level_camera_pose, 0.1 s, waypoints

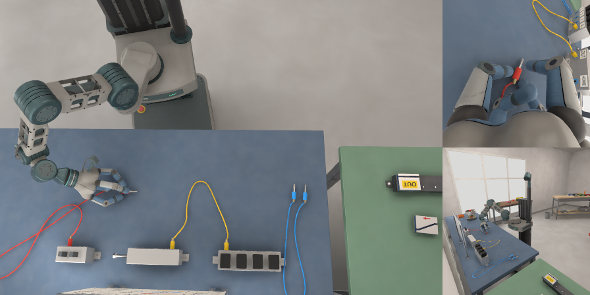R -424 1278 248, 77 62 -13, -17 0 -99, 22, tips 0 -22 157, 39 0 157, 0 19 156, 24 0 98. Base. Camera 1292, -5 95 30, 100 5 0
R394819312577562487483500401022t500500500i500500500m500500500r500500500 B500500500

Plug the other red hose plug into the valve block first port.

R394820312577562489486500401018t500504502m500501500r500500501
